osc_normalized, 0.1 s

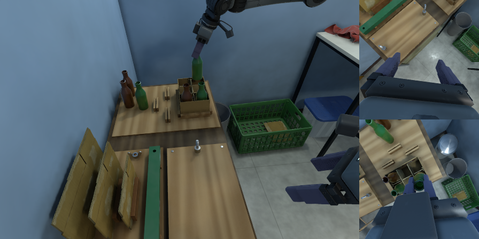R 268 -454 213, 26 -29 -92, -75 -67 0, 25. L 446 144 214, 10 -55 -83, -99 -10 -5, 94. Base. Camera 759 192 593, -37 -63 -68, -83 56 -7

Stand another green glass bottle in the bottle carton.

[0.005, 0.000, -0.058, 0.000, 0.000, 0.000, 0.99, 0.000, 0.000, 0.000, 0.000, 0.000, 0.000, -1.00, 0.000, 0.000, 0.000]
